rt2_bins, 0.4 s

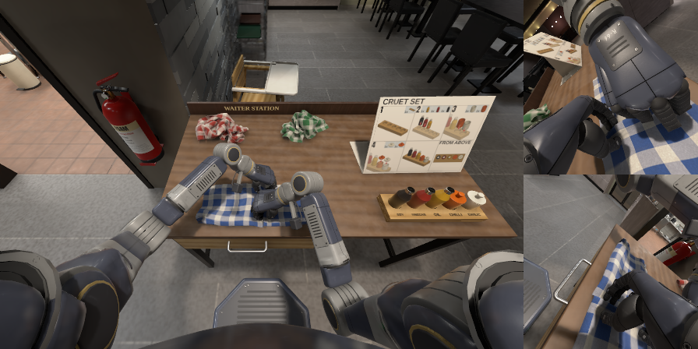R 375 -9 816, 1 0 -100, 7 100 0, 17, tips 15 28 125, 24 60 126, 6 60 126, -10 40 66, -21 39 60. L 480 -9 816, 0 0 -100, -6 100 0, 19, tips 16 -28 125, 24 -63 125, 7 -60 125, -10 -40 66, -21 -39 59. Base. Head 0 54. Camera 103 0 1452, 58 0 -81, 0 -100 0

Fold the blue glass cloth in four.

0 128 128 128 128 128 128 255 128 132 127 128 122 128 128 122 128 128 128 128 128 128 128 128 128 129 128 128 128 255 128 124 129 128 133 128 128 133 128 128 128 128 128 128 128 128 128 128 128 128
